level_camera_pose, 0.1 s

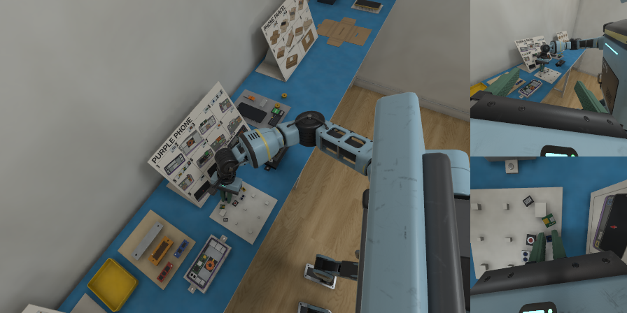R -125 897 314, -12 94 -32, -94 0 34, 14. L -82 572 -238, 2 16 99, 99 15 -5, 110. Base. Camera 1760, -9 87 49, 100 10 0
R469724329488594468406500534014 L479643190502516599599515495110 B500500500

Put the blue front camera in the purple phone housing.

R469724329488594468406500534011
